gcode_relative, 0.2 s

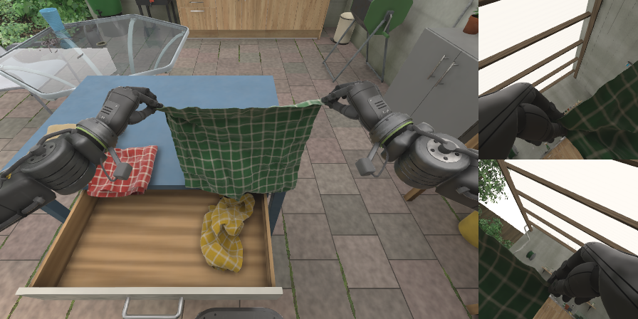R 507 -188 1104, 76 39 -53, 47 24 85, 0, tips 12 39 105, 18 44 106, 4 38 105, -10 39 103, -23 40 92. L 505 178 1094, 76 -38 -53, -47 24 -85, 0, tips 10 -37 105, 19 -41 105, 3 -44 107, -10 -38 102, -23 -40 92. Base. Head 0 50. Camera 130 0 1363, 64 0 -77, 0 -100 0

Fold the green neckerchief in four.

T1 G91 G1 X5.9 Y-0.1 Z-0.3 A0.2 B-0.1 C-0.5 S0.0
T2 G91 G1 X5.9 Y0.5 Z0.2 A0.2 B-0.1 C0.8 S0.0
